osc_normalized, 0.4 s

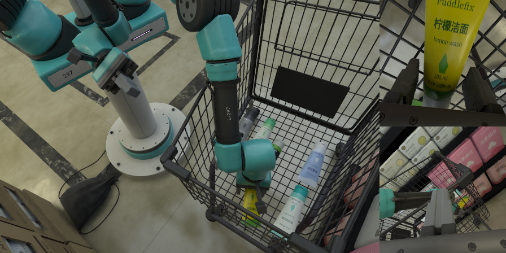R 486 -57 896, 99 4 -12, -2 -89 -45, 0. L 747 102 527, 6 -9 -99, -70 -71 2, 62. Camera 914 -135 1295, -52 25 -82, 58 80 -13

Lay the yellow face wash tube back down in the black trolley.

[0.000, 0.001, 0.000, 0.000, 0.000, 0.000, 0.99, -0.003, 0.009, 0.159, 0.000, 0.000, 0.000, -0.32]
